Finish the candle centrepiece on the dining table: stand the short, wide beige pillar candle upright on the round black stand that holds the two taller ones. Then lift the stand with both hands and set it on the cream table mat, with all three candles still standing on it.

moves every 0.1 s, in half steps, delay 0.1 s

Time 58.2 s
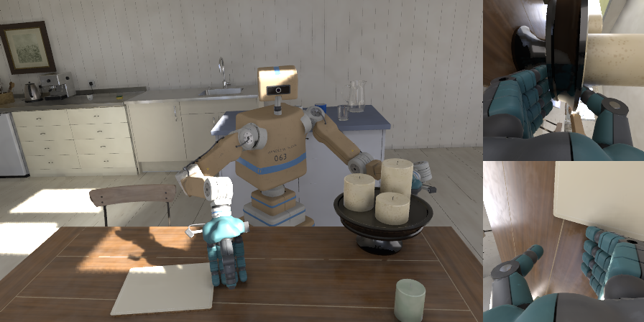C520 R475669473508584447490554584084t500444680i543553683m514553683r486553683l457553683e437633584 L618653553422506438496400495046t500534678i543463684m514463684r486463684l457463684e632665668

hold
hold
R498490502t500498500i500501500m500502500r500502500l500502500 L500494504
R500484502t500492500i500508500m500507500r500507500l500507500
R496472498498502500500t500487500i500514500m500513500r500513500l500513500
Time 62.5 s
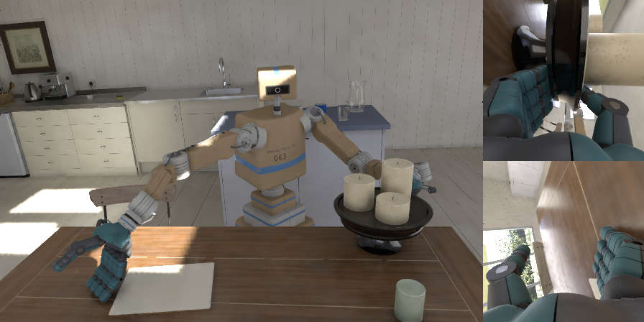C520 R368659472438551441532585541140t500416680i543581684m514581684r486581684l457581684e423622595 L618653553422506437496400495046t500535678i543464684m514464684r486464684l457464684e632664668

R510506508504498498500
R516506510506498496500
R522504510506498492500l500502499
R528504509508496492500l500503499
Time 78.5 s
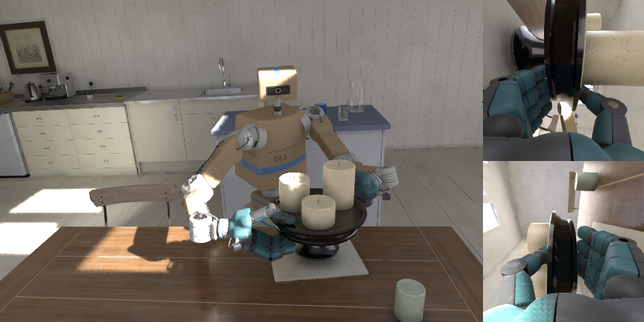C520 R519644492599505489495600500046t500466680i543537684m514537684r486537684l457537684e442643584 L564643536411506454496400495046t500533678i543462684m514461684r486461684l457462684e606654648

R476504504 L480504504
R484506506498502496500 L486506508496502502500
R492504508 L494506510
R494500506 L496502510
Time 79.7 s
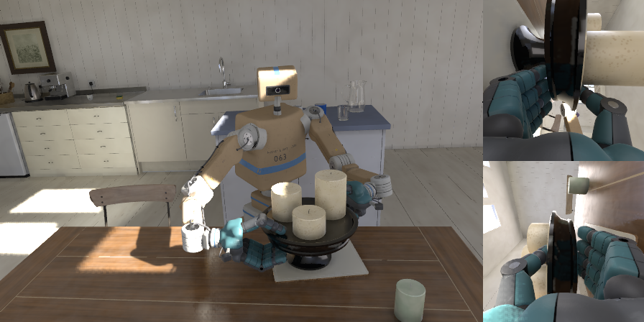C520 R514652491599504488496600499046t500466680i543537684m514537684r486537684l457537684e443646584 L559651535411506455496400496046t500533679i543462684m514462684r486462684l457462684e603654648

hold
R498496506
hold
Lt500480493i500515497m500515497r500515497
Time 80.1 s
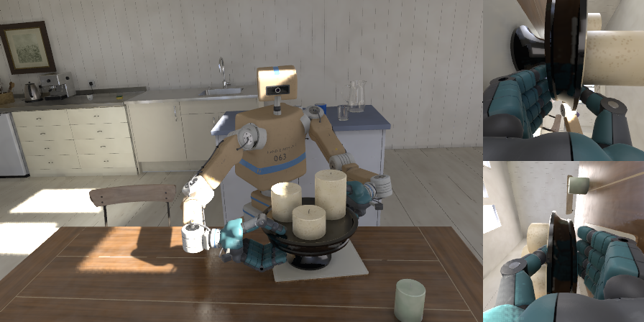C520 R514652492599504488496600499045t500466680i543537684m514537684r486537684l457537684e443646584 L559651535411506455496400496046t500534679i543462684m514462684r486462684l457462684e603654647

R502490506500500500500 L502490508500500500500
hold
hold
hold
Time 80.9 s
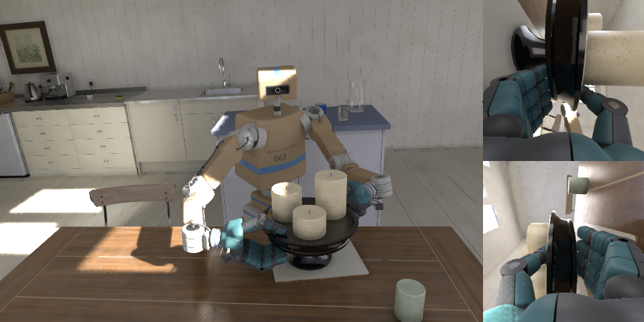C520 R514652491599504488496600499047t500465680i543537684m514537684r486537684l457537684e443646584 L559651535411506455495400496048t500535678i543462684m514462684r486462684l457462684e603654647

Rt500499500i500502500m500502500r500502500l500502500 Lt500501500i500498500m500498500r500498500l500498500
Rt500498500i500502500m500502500r500502500l500502500 Lt500502500i500498500m500498500r500498500l500498500
Rt500495500i500504500m500504500r500504500l500504500 Lt500505500i500496500m500496500r500496500l500496500
Rt500486500i500509500m500510500r500510500l500509500 Lt500514501i500491499m500490499r500490499l500491499
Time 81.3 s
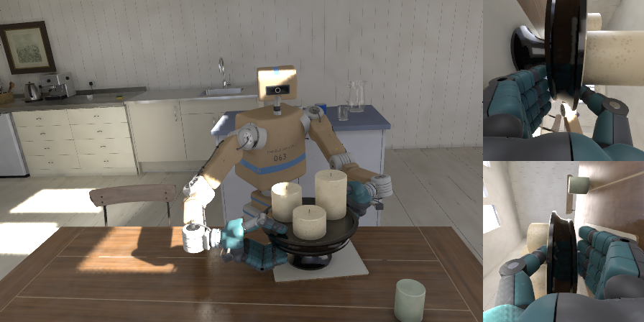C520 R514652492599504488496600499052t500463680i543540684m514540684r486540684l457540684e444646583 L560651535411506455496400496053t500537679i543459684m514459684r486459684l457459684e603654647

R498496506t500482501i500513500m500516500r500514500l500513500 Lt500522501i500487499m500487499r500485499l500487499
Rt500483501i500512500m500512500l500512500 Lt500518502i500490500r500490500l500490500
Ri500506500m500507500r500506500l500506500 Lt500511501m500495500
Rt500494500m500502500 Lt500507500r500498500
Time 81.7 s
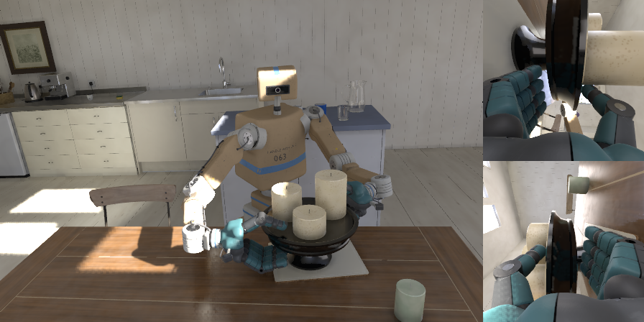C520 R514652492599504488496600499079t500448681i543552684m514552684r486552684l457552684e444647583 L560651535411506455496400496080t500553680i543448683m514448683r486448683l457448683e603654647

hold
Lt500504500
Lt500502500
hold
Lt500499500
Rt500498500i500502500m500502500r500502500l500502500
R498496504500502500500t500492500i500507500m500507500r500507500l500507500 L500498508
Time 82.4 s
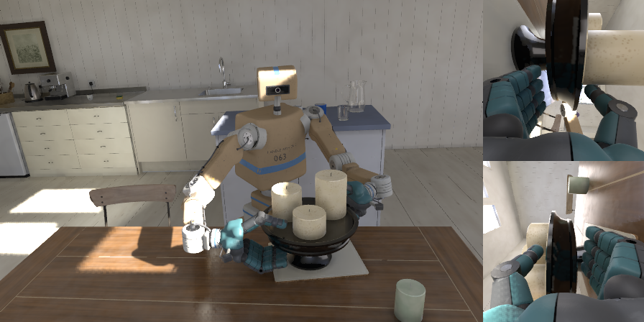C520 R514652492599504488496600499083t500444681i543553684m514553684r486553684l457553684e444647583 L559651535411506455496400496085t500557680i543447684m514447684r486447684l457447684e603654647

R496498502t500487500i500513500m500513500r500513500l500513500 L502500510498500502500
R494496498500504498500t500482500i500517500m500517500r500517500l500517500 L508500514
R494494492500506498500t500480500i500519500m500519500r500519500l500519500 L514496516500500500500
R490494486500510500500t500480499i500519499m500519499r500519499l500519499 L524492520
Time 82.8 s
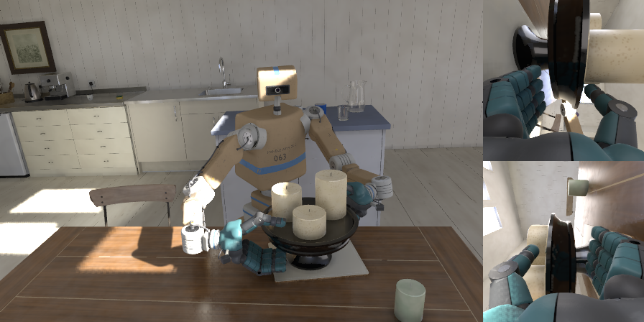C520 R513652490599503486497600500114t500430681i543570684m514570684r486570684l457570684e444647583 L561652536411505455496400496085t500557680i543447684m514447684r486447684l457447684e604656648

R488492482500512500500t500479499i500514500m500514500r500514500l500514500 L534490523
R482490474500514500500t500482501i500517500m500517500r500517500l500517500 L545492531500496500500
R479488466500518500500t500487500i500512500m500512500r500512500l500512500 L553492541
R475484460500522500500i500509499m500509499r500509499l500509499 L563490553500494500500
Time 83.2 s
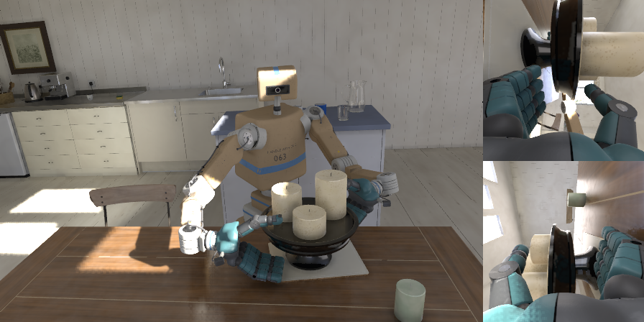C520 R509652483597503475497600500156t500408682i543590684m514590684r486590684l457590684e444646583 L571651542412506453496400496085t500557680i543447684m514447684r486447684l457447684e609662653

R471482455500524500500t500496498 L573490561498492502500
R467478449500528498500t500497499 L577492569498490502500
R467476445500530496500i500501500m500501500r500501500l500501500 L579492575500490502500
R463472443500532496500 L577492579500490500500
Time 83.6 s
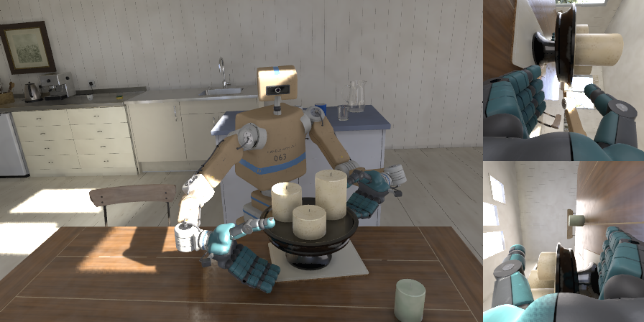C520 R502648470590502457499600501157t500404680i543593683m514593683r486593683l457593683e443644583 L588650556416506446496400495085t500557680i543447684m514447684r486447684l457447684e616674666

R461466443500532494500 L575494579498492500500
R461460445500532492500 L573494581498492502500
R461458447500532492500 L574494583498492502500
R461454451500532492500 L572492585498494502500
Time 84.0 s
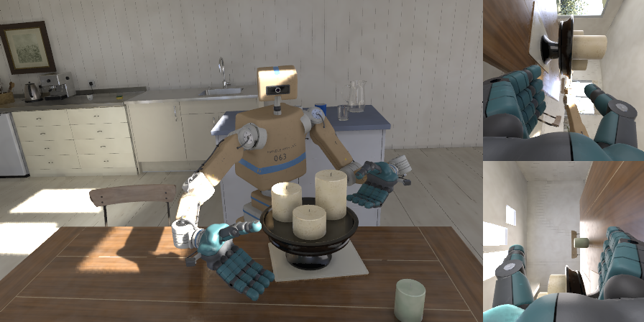C520 R493641457579498438504600501157t500404680i543594683m514594683r486594683l457594683e444642582 L604649573420506440496400495085t500557680i543447684m514447684r486447684l457447684e627682682

R461452453500532490500 L570492585498494502500
R461450455498532488500 L570492585500494502500
R459448459498530488500 L570494585500496500500
R461448465500528488500 L568492585498496500500
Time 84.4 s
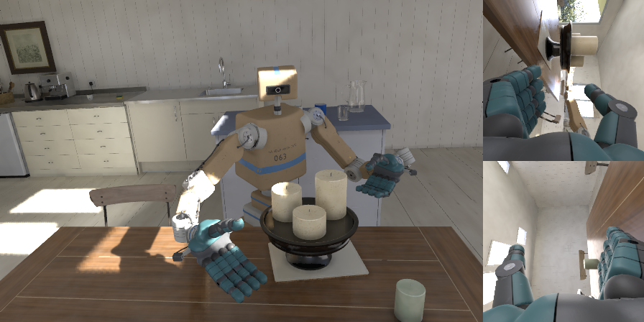C520 R485631445563491423512599498157t500404680i543594683m514594683r486594683l457594683e444639580 L619649591423506436497400495085t500557680i543447684m514447684r486447684l457447684e639683701

R465450471500526486500 L564492583
R470456477498522488500 L555492575
R476464482498518490500 L545492561498500502500
R482474490498512492500 L533494543
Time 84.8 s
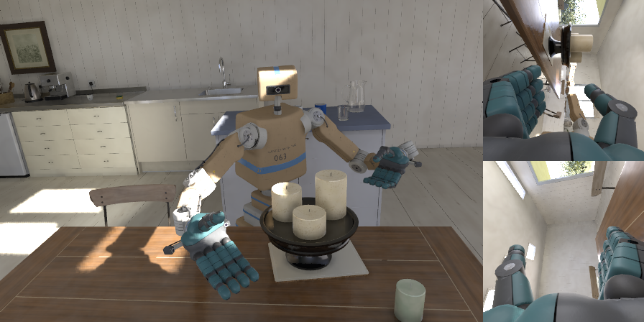C520 R477622439549486414520598496157t500404680i543594683m514594683r486594683l457594683e446637579 L630648607424506435497400495085t500557680i543447684m514447684r486447684l457447684e648679719

R490480496500508494500 L521494528
R494488500 L510496514
hold
hold
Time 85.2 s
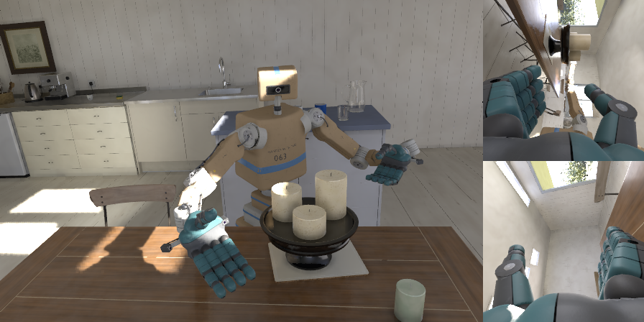C520 R476620437546485412522597495157t500404680i543594683m514594683r486594683l457594683e446637579 L633648610424505435497400495085t500557680i543447684m514447684r486447684l457447684e650677722

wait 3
L502496504
L502494506
hold
hold
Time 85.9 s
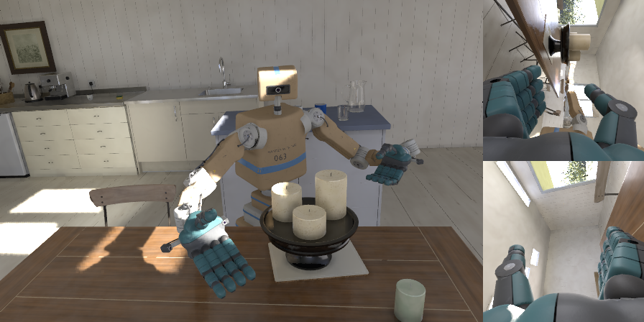C520 R476620437545485412522597495157t500404680i543594683m514594683r486594683l457594683e446637579 L633647611424505435497400496085t500557680i543447684m514447684r486447684l457447684e650677723

hold
R500494504498502500500
R496488500498506498500
R486476492500512492500
R472460483500520484500
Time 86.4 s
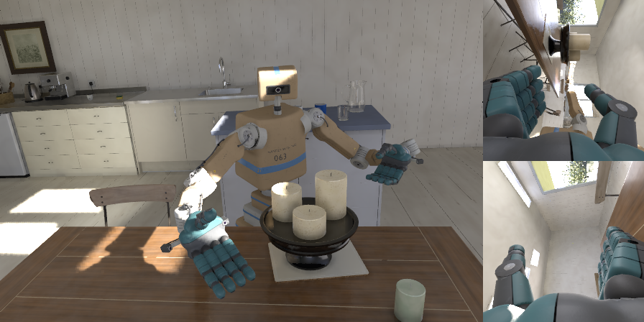C520 R475619436543484411523597494157t500404680i543594683m514594683r486594683l457594683e447637579 L633647611424505435497400496085t500557680i543447684m514447684r486447684l457447684e650677723

R460448477500526478500
R448440475500532474500
R438434479499538468500
R432434489499540466500
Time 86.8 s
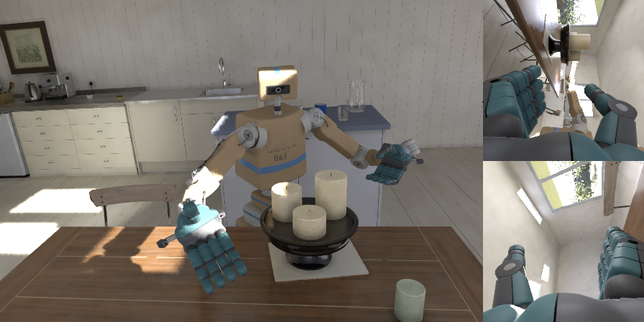C520 R465608430520479404538592487157t500404680i543594683m514594683r486594683l457594683e451634576 L633647611424505435497400496085t500557680i543447684m514447684r486447684l457447684e650677723

R432440497497540466500
R438448505497538466500
R448456511497532470500
R458466513498524476500
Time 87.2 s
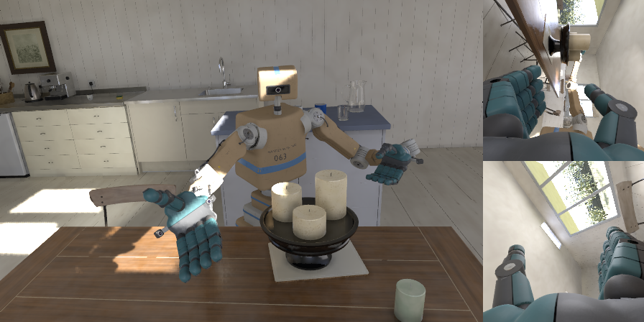C520 R451599428491476403553581475157t500404680i543594683m514594683r486594683l457594683e454631574 L633647611424505435497400496085t500557680i543447684m514447684r486447684l457447684e650677723

R470478513498516484500
R486488510500510492500
hold
L500496502
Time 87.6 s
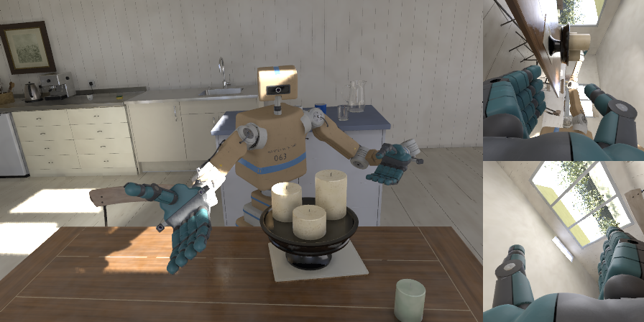C520 R445595429475478406559574467157t500404680i543594683m514594683r486594683l457594683e456629573 L633647611424505435497400496085t500557680i543447684m514447684r486447684l457447684e650677723

hold
hold
R506490506498498496500
R514484506498498492500
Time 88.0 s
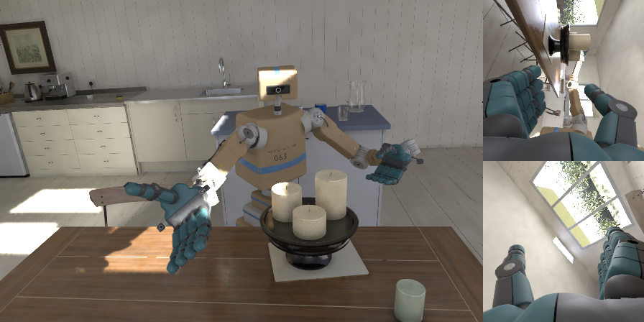C520 R445594429476478406560573467157t500404680i543594683m514594683r486594683l457594683e456629573 L633647611424505435497400496085t500557680i543447684m514447684r486447684l457447684e650677723

R528476505498498488500
R540466503496498482500
R554458501494498474500
R568452503493496468500
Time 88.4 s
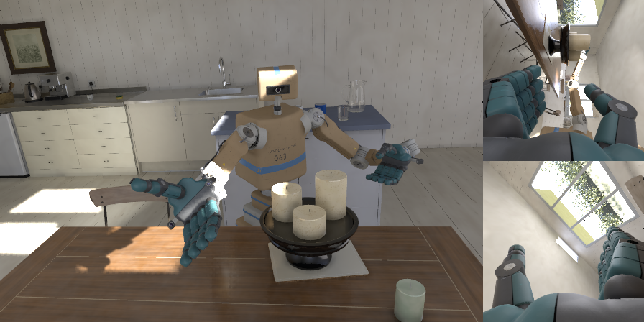C520 R454588428474478406570563466157t500404680i543594683m514594683r486594683l457594683e462628570 L633647611424505435497400496085t500557680i543447684m514447684r486447684l457447684e650677723

R578450505495494466500
R584450506497492466500
R588452508497490464500
R592454510499490464500
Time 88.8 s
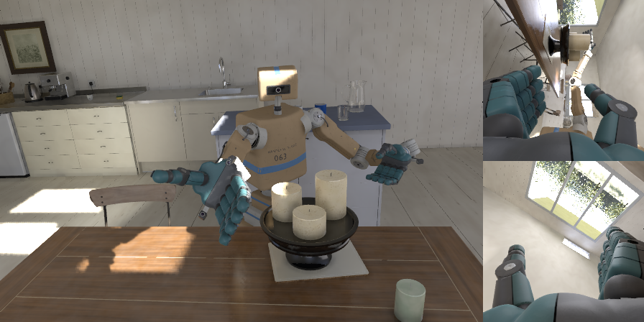C520 R469580428474482405584545469157t500404680i543594683m514594683r486594683l457594683e471624567 L633647611424505435497400496085t500557680i543447684m514447684r486447684l457447684e650677723

R596458512501490466500
R600462516501490468500
R602468520501488468500
R602472522503488470500
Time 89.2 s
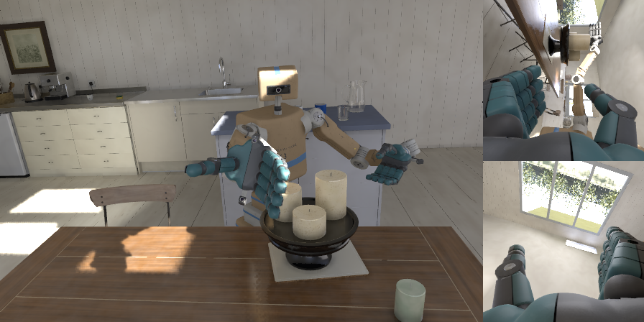C520 R494572430479490403596518477157t500404680i543594683m514594683r486594683l457594683e487618565 L633647611424505435497400496085t500557680i543447684m514447684r486447684l457447684e650677723

R600476522505488472500
R602480524508488474500
R603488528510488474500
R603494530510490476500
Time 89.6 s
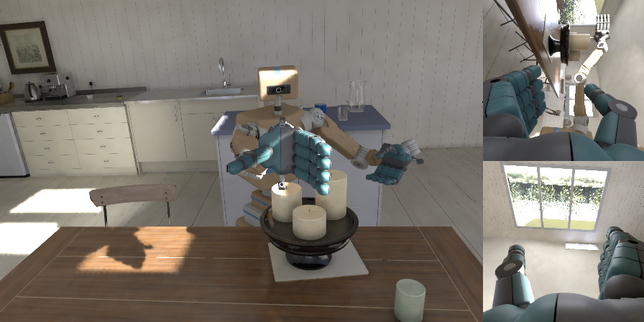C520 R514569434485498401599501485157t500404680i543594683m514594683r486594683l457594683e497615565 L633647611424505435497400496085t500557680i543447684m514447684r486447684l457447684e650677723

R601500532510490478500
R601506534512490480500
R599512536514490480500
R597514538514490482500
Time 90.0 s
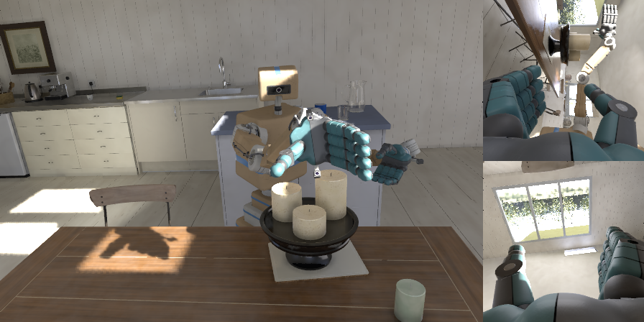C520 R537570440493508401599485492157t500404680i543594683m514594683r486594683l457594683e508612567 L633647611424505435497400496085t500557680i543447684m514447684r486447684l457447684e650677723

R595522540514490484500
R591528542514492484500
R589534542516494486500
R585538544518494488500
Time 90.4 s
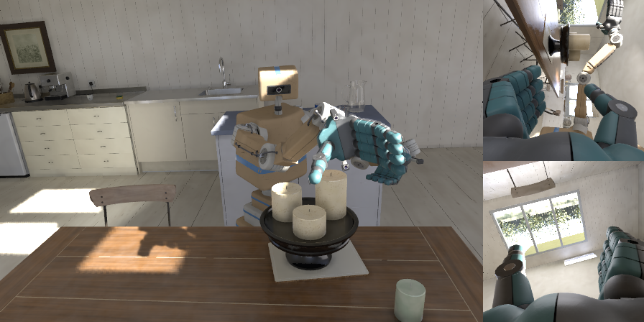C520 R561578449501520402596472496157t500404680i543594683m514594683r486594683l457594683e521612571 L634647611424505435497400496085t500557680i543447684m514447684r486447684l457447684e650677723

R583542547518494488500
R579546549518496488500
R575550551518496490500
R571552553518498492500
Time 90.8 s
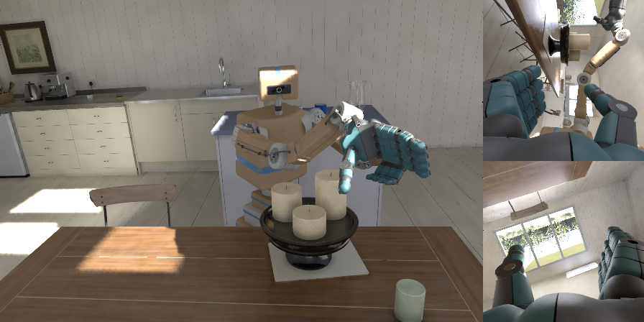C520 R579588459507532406593465495157t500404680i543594683m514594683r486594683l457594683e530614574 L634647611424505435497400496085t500557680i543447684m514447684r486447684l457447684e650677723

R569554555520498492500
R567556557520500492500
R561556561520500494500
R557558565520502496500
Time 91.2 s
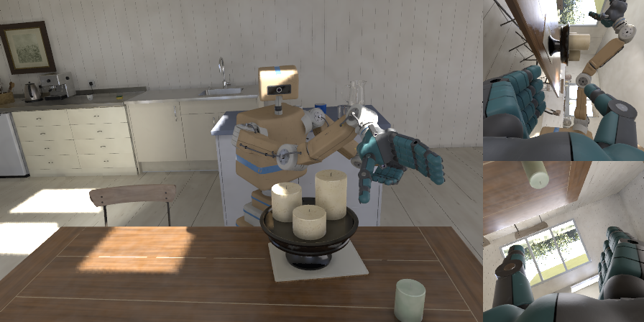C520 R595602471509545411591461490157t500404680i543594683m514594683r486594683l457594683e538617579 L634647611424505435497400496085t500557680i543447684m514447684r486447684l457447684e650677723

R551558567522504496500
R549558569522504498500
R543558573522506498500
R537560575522508500500
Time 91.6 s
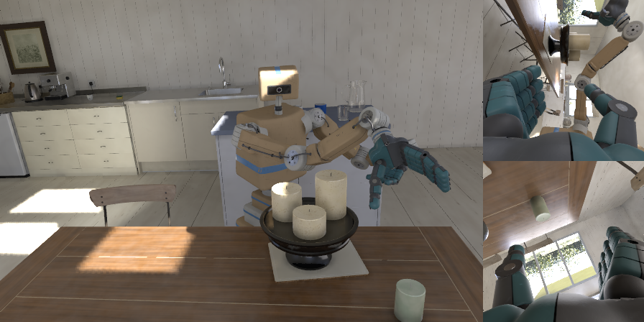C520 R606615486508558419590461480157t500404680i543594683m514594683r486594683l457594683e546620585 L634647611424505435497400496085t500557680i543447684m514447684r486447684l457447684e650677723

R527562578522510502500
R521566578520512502500
R513572574520514504500
R505576570518514506500
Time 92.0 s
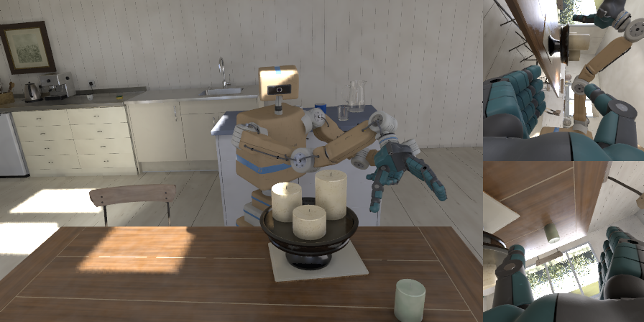C520 R612631503500570428588466466157t500404680i543594683m514594683r486594683l457594683e552625591 L634647611424505435497400496085t500557680i543447684m514447684r486447684l457447684e650677723

R497584556516512506500
R493592540512512504500
R488588522508508502500
R486580512506504502500
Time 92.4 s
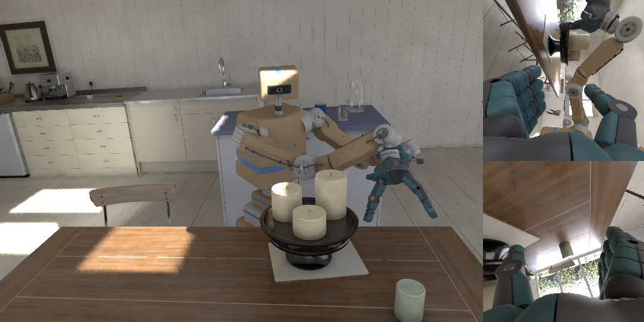C520 R612650512492576435586472457157t500404680i543594683m514594683r486594683l457594683e554637596 L634647611424505435497400496085t500557680i543447684m514447684r486447684l457447684e650677722

R486566504
R490556502
R492542502
R492528502
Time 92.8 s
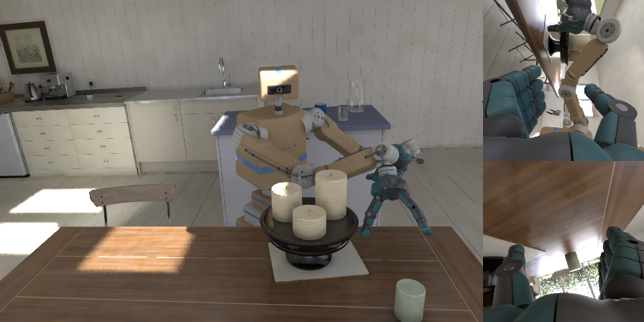C520 R610664513491576436585473456157t500404680i543594683m514594683r486594683l457594683e552645597 L634647611424505435497400496085t500557680i543447684m514447684r486447684l457447684e650677723

R492514500
R494506500
hold
hold
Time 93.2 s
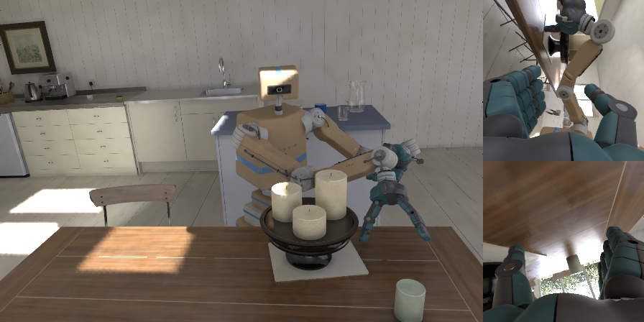C520 R610666512491576436585473456157t500404680i543594683m514594683r486594683l457594683e551647597 L634647611424505435497400496085t500557680i543447684m514447684r486447684l457447684e650677723

hold
R496500502
R494504502
R494506500
R494506500
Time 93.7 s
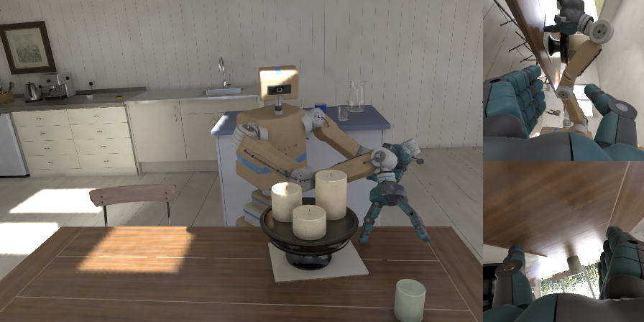C520 R610667512491576436585473456157t500404680i543594683m514594683r486594683l457594683e551648598 L634647611424505435497400496085t500557680i543447684m514447684r486447684l457447684e650677723

R494506502
R494508502
R494506500
R494508500
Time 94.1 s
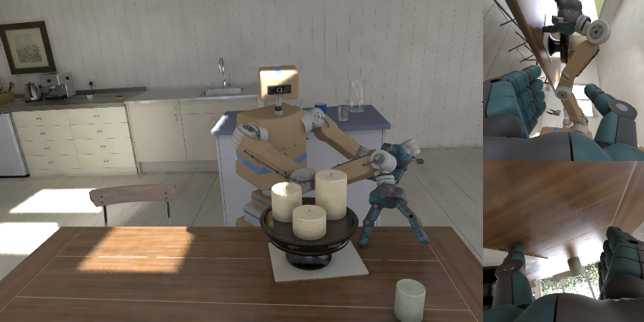C520 R609670512491576436585473456157t500404680i543594683m514594683r486594683l457594683e550649598 L634647611424505435497400496085t500557680i543447684m514447684r486447684l457447684e650677723

R494508502
R496496502
hold
hold
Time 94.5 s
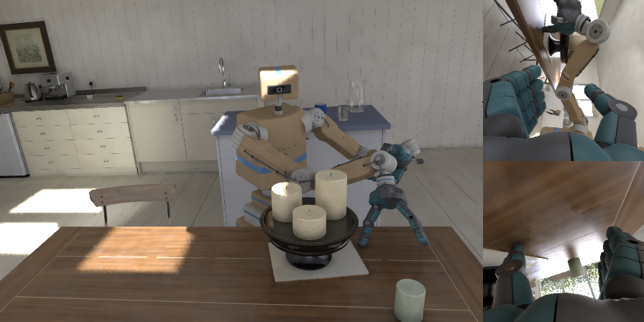C520 R609670512491577436586473456157t500404680i543594683m514594683r486594683l457594683e550649598 L634647611424505435498400496085t500557680i543447684m514447684r486447684l457447684e650677722

hold
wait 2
R496498502
R496502502
R492506500
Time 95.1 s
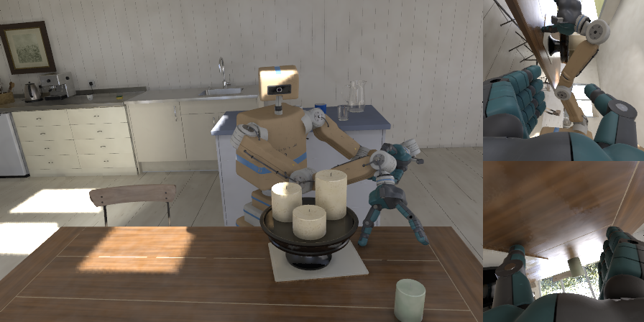C520 R609670512491576436585473456157t500404680i543594683m514594683r486594683l457594683e550650598 L634647611424505435497400496085t500557680i543447684m514447684r486447684l457447684e650677723

R486510500
R482510498
R478510494t500499500
R474510492
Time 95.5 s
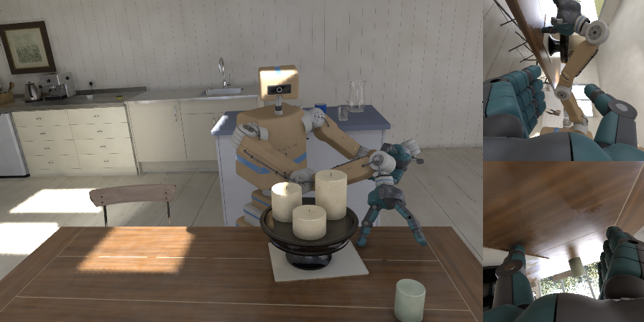C520 R607670512490577436586474456157t500404681i543594683m514594683r486594683l457594683e549650598 L634647611424505435498400496085t500557680i543447684m514447684r486447684l457447684e650677722

R472508494
R474508494
R474508494
R468510493
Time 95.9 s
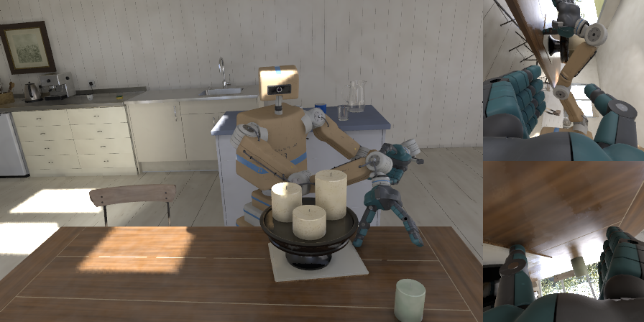C520 R604670512490577437585474455157t500406682i543594683m514594683r486594683l457594683e547652597 L634647611424505435498400496085t500557680i543447684m514447684r486447684l457447684e650677722

R464510489t500497498
R460512485t500495497
R456514483t500492496
R458514485t500490495
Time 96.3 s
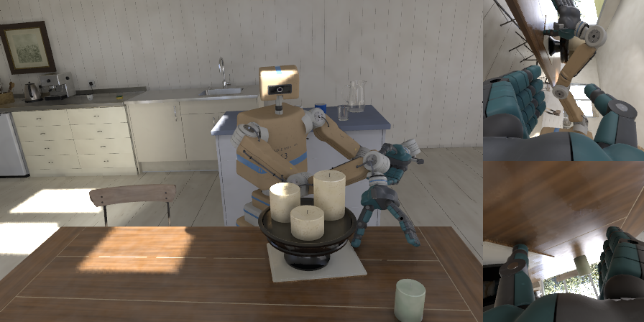C520 R600670511490577438584474453157t500410683i543594683m514594683r486594683l457594683e545654596 L634647611424505435497400496085t500557680i543447684m514447684r486447684l457447684e650677722

R464514487t500489494 L498496502
R468512489t500487493 L498496502
R472512490t500487493
R472512491t500485493
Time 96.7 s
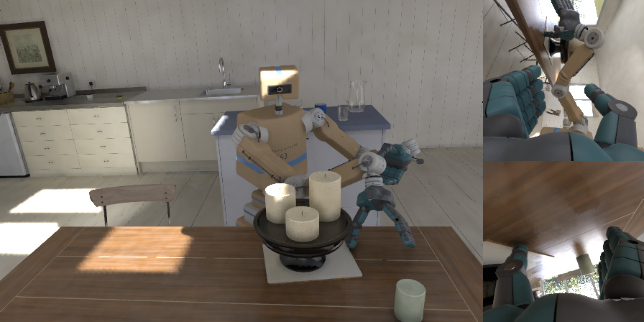C520 R597670510490577438584473453157t500410682i543594683m514594683r486594683l457594683e543656595 L634647611424505435498400496085t500557680i543447684m514447684r486447684l457447684e650677722

Rt500485493
R478512492t500484492
Rt500484492
Rt500484492
Rt500484492
